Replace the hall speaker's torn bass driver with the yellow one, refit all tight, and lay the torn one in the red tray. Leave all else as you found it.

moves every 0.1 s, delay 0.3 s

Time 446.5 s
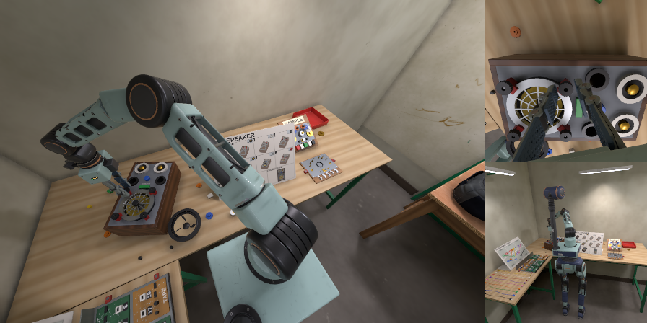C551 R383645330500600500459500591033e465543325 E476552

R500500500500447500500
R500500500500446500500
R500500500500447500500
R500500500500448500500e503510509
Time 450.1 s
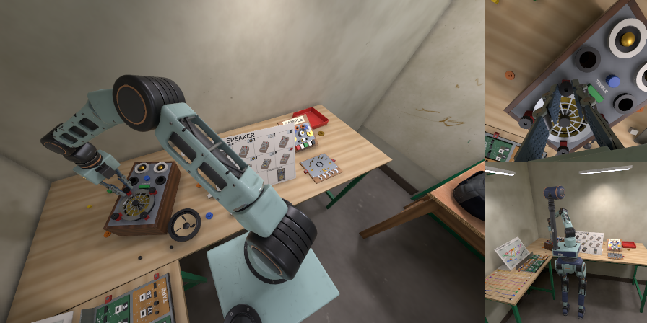C551 R384645330500600500551500586023e463540319 E476552

R500499500500554500500
R500499500501553500500
R500499500501553500500
R500499500500553500500
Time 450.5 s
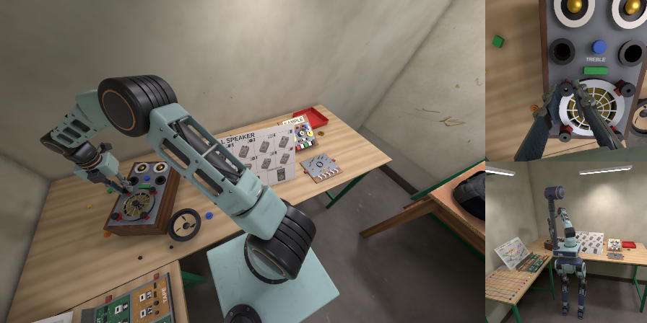C551 R384645330500600499597500523023e461538315 E476552

R500499500500553500500
R500498500500552500500
R500498500501549500500
R500498500501531500500
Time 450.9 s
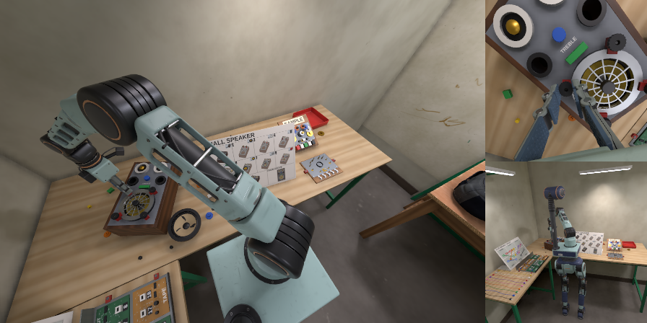C551 R384645330500600500589500455023e459536308 E476552

R500498500500511500500
hold
hold
hold
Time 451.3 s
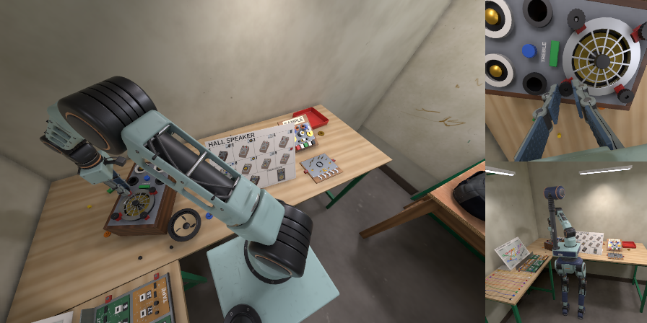C551 R384645330500600500542500409023e457535303 E476552

hold
R500497500
R500496500
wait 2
R500496500500500500510
hold
R501498500
hold
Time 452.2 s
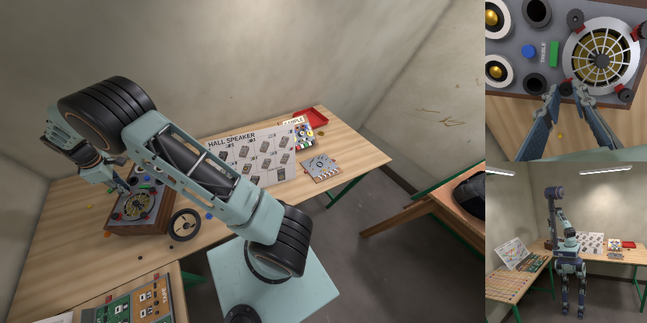C551 R384645330500600500542500409023e457535303 E476552

R501502500500488500500
R501501500500467500500e505501511
R500500500500452500500
R500500500500447500500
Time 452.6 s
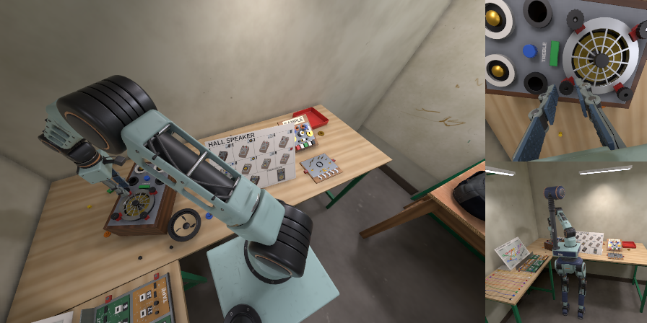C551 R383644330500600500542500409033e457535303 E476552

R500500500500447500500
R500501500500447499500
R500501500500447499500
R500501500500447500500e506505516
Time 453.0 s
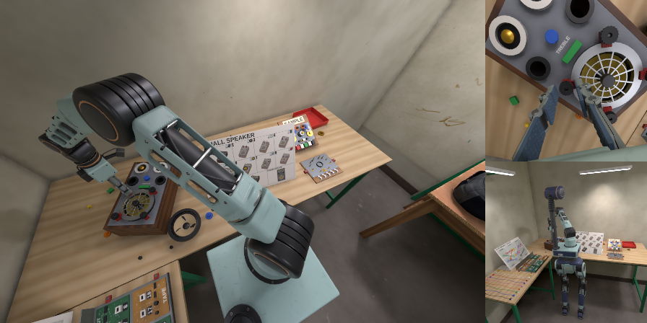C551 R384644330500600500587500450033e459535308 E476552

R500500500500447500500
R500500501500447500500
R500500500500447500500
R501500500500448500500
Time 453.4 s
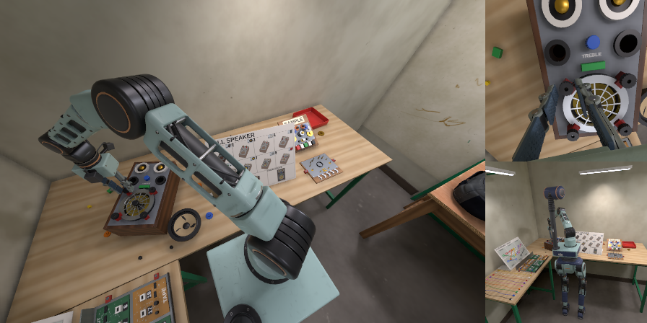C551 R384645330500600500598500518033e461537314 E476552

R500500500500448500500
R500500500500447500500
R500501500500447500500e505509514
R500500500500447499500
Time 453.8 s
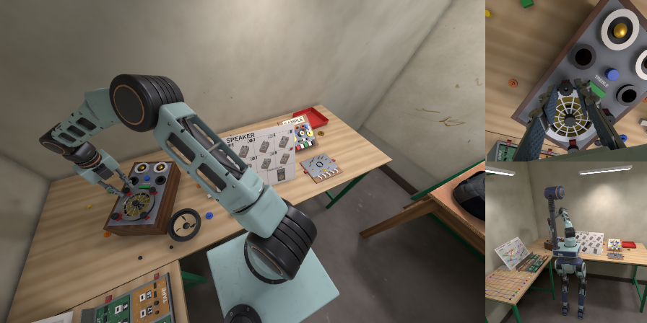C551 R383644330500600500547500588033e463539319 E476552

R500500500500447499500
R500500499500447500500
R500501500500447500500
R500501500500446500500e504510512
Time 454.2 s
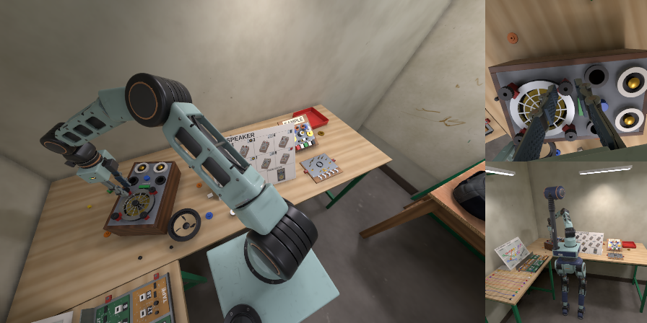C551 R383644330500600500479500598033e465542324 E476552

R500500500500447500500
R500500500500447500500
R500500500500448500500
R500501500500447500500
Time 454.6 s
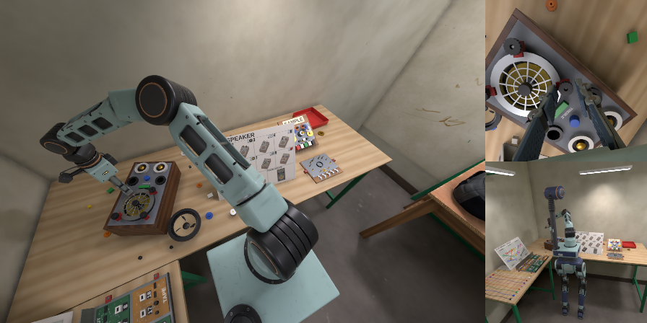C551 R383645330500600500415500553033e467546329 E476552

R500500500500446500500e502512509
R500500499500447499500
R500501500500459500500
R500500500500481500500
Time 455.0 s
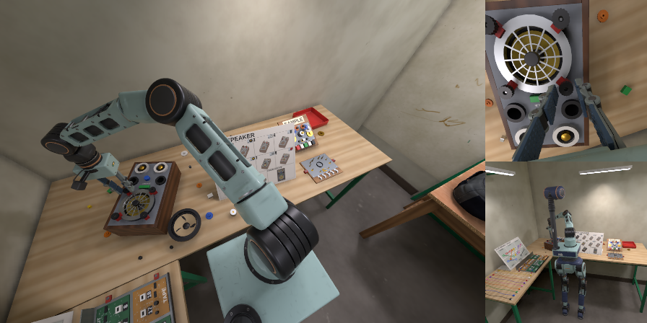C551 R383645330500600500406500466033e468550332 E476552

R500500500500495500500
hold
hold
hold
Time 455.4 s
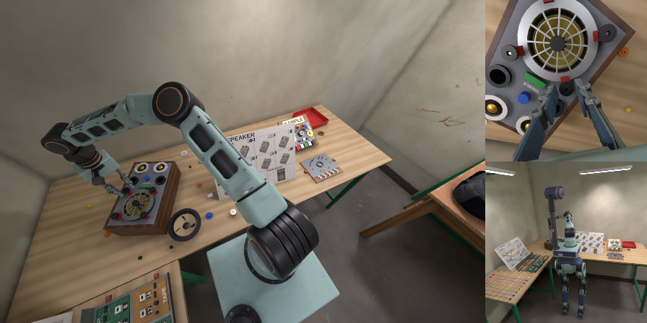C551 R383644330500600500439500420033e469553335 E476552

hold
R500501501
hold
R500501500
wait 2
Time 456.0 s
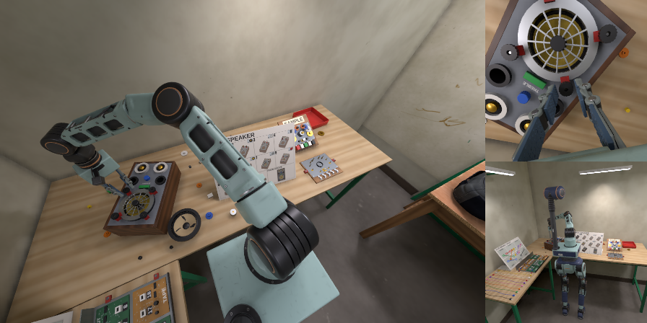C551 R383645330500600500440500420033e468553335 E476552

R500500500500500500480
hold
hold
hold
hold
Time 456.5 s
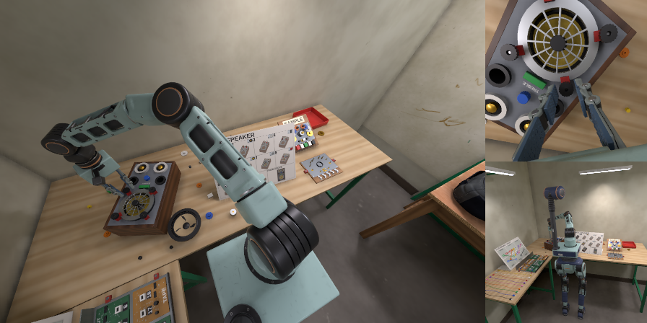C551 R383645330500600500440500420032e468553335 E476552

hold
R500500500500503500500
R500500500500522500500
R500500500500542500500
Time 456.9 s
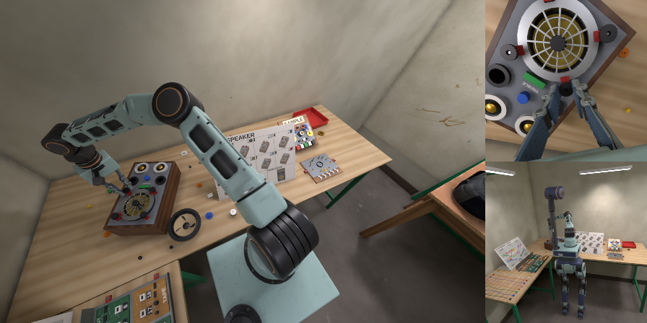C551 R383645330500600500440500420023e469553335 E476552

R500500500500551500500e498493495
R500500500500553500500
R500500500500553500500
R500500500500554500500
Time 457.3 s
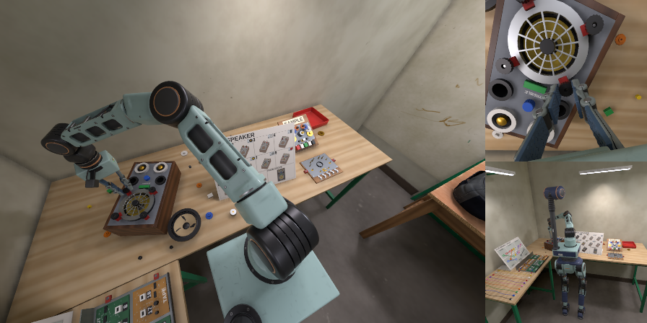C551 R383645330500600500418500443023e468551333 E476552

R500500500500553501500
R500499500501553501500e498492493
R500499500501554500500
R500499500500553500500
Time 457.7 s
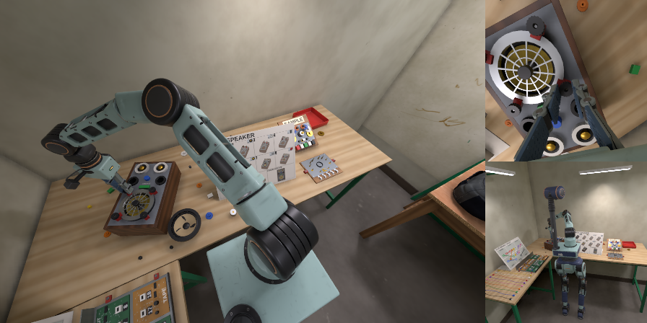C551 R383645330500600500402500520023e467548330 E476552

R500499500500552501500
R500499500500553501500
R500499500500553500500
R500499500501553500500
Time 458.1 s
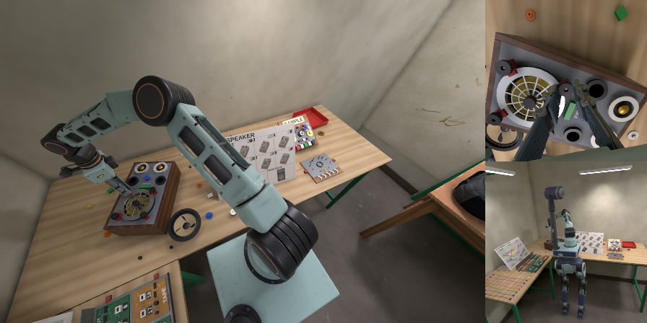C551 R383645330500600500446500584023e465544326 E476552

R500499500500553500500
R500499500500553500500
R500499500500553500500e496495490
R500499500500553500500
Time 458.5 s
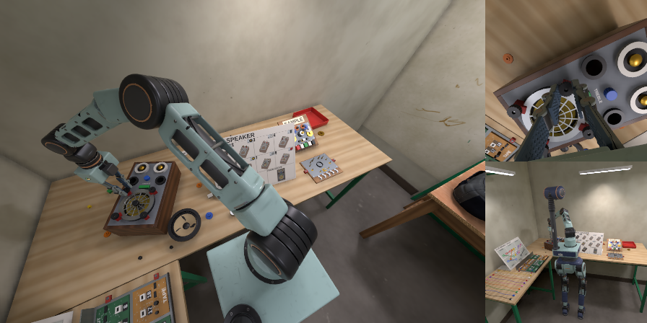C551 R383645330500600500523500597023e464540321 E476552

R500499500500553500500
R500499500500553500500
R500499500500552500500
R500498500500553500500
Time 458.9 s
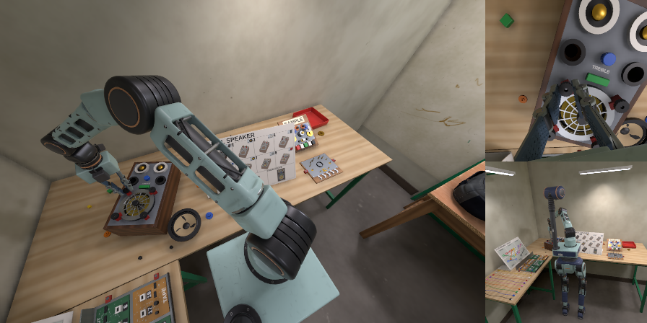C551 R384645330500600500586500551023e462538316 E476552

R500498500500553500500
R500498500500553500500e496497489
R500498500500553500500
R500498500501549500500
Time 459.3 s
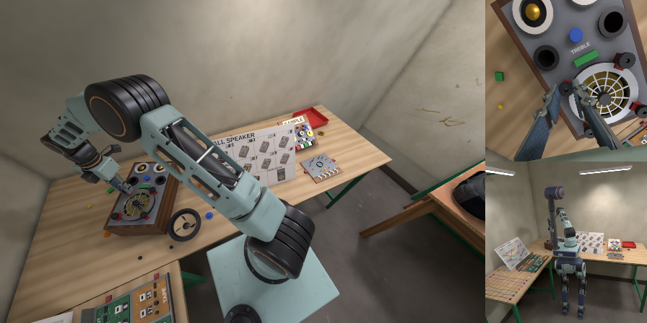C551 R384645330500600500599500483023e459536310 E476552

R500498500501531500500
R500498500500511500500
hold
hold
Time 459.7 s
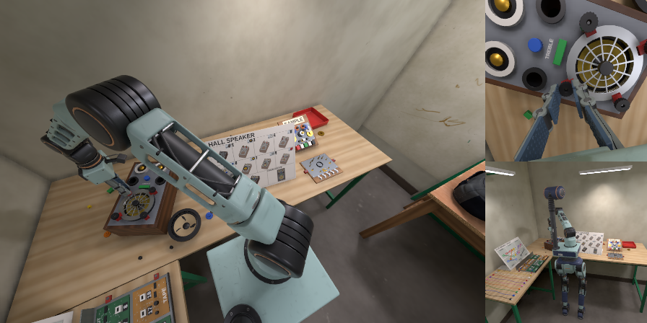C551 R384646330500600500557500418023e457535305 E476552

hold
hold
R500497500
R500496500
hold
hold
R500496500500500500510
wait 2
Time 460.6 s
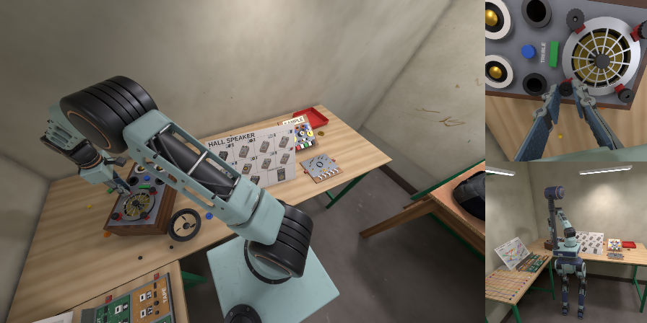C552 R384646330500600500541500409023e457535304 E476552

hold
R501502500500488500500
R501501500500467500500
R500501500500452500500
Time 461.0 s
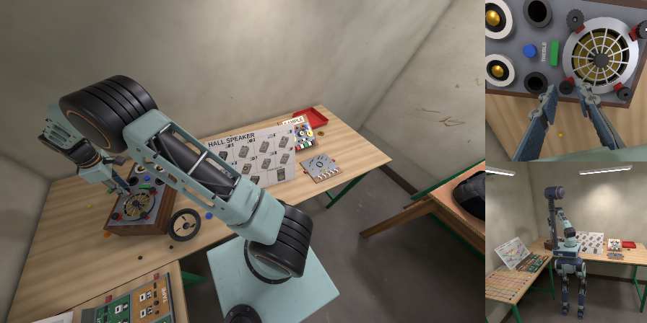C551 R383644330500600500541500409033e457535304 E476552

R500501500500448500500
R500500499500447500500e506503516
R501500500500446499500
R500501501500447499500
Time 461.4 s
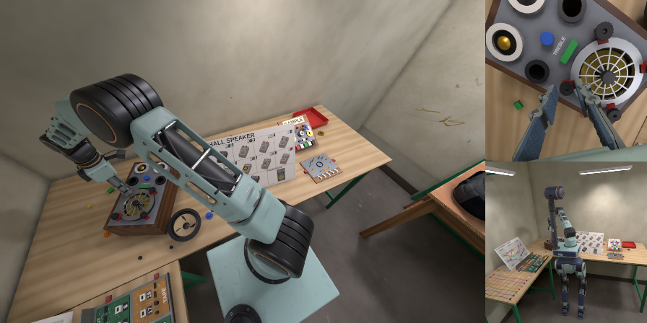C551 R383645330500600500575500434033e458535307 E476552

R500501500500447500500
R500500500500447500500
R500500500500447500500
R500500500500448500500e505507515
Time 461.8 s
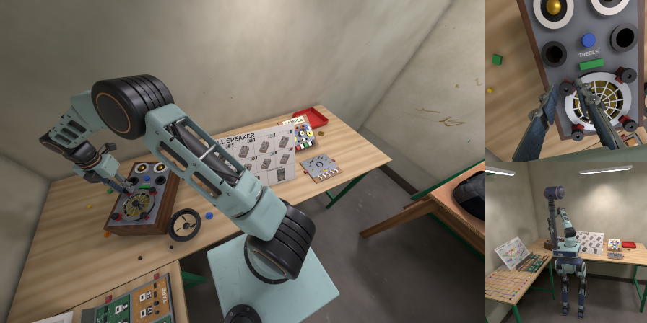C551 R383645330500600500598500519033e461537313 E476552

R500500500500447500500
R500500500500447500500
R500501499500448500500
R500500500500448499500
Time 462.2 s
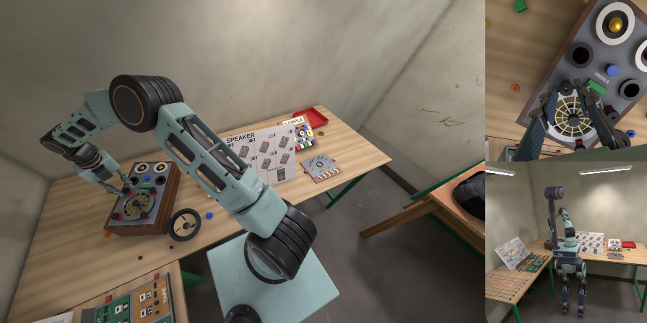C551 R383645330500600500555500584033e463539318 E476552

R500500500500447499500
R500501500500447500500
R500500500500446500500e505510513
R500500500500446500500
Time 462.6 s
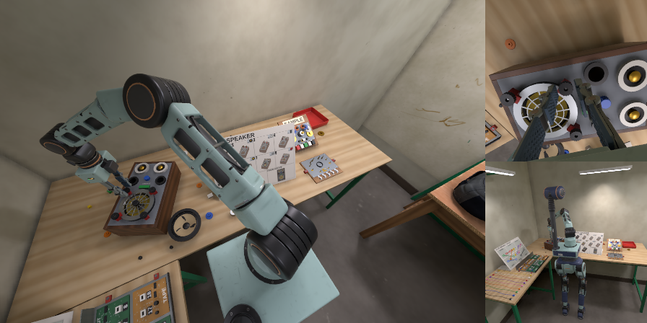C551 R383645330500600500479500598033e465542323 E476552

R500501500500448500500
R500500499500448500500
R500500500500447500500
R500500500500447500500
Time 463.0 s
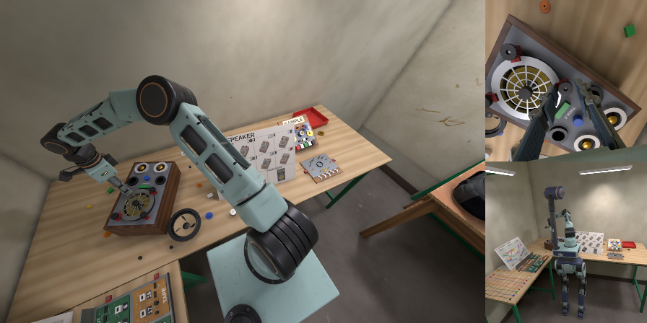C551 R383645330500600500415500552033e466546328 E476552

R500501500500447499500e502512509
R500500500500447499500
R500500500500447500500
R500500500500459500500
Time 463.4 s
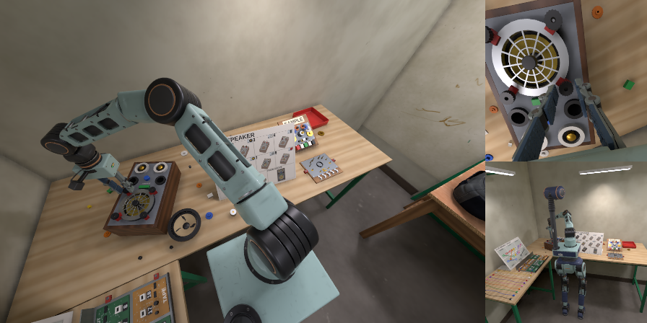C551 R383645330500600500403500476033e468549331 E476552

R500501500500479500500
hold
hold
hold
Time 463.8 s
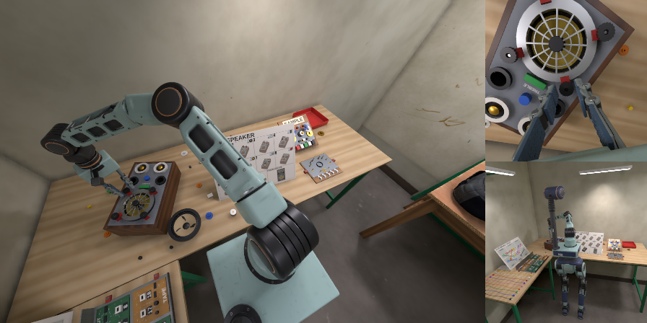C551 R383645330500600500439500421033e468553334 E476552

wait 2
R500501500
hold
R500501500
hold
